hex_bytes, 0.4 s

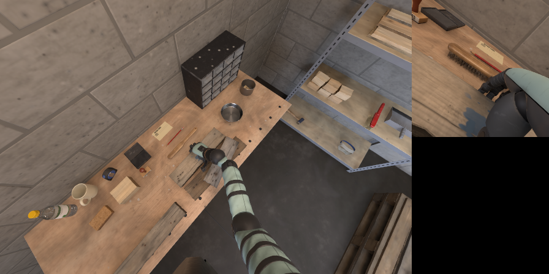R -50 917 234, -5 100 -2, -76 -2 65, 95, tips 15 -11 123, 25 99 126, 5 99 125, -15 100 122, -38 94 107. Base. Camera 953, 0 93 36, 100 0 0

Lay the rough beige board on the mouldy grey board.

8087F68128008008000007E06867D880E8FE7D780087380180D84D7F77FA8127FF800800800
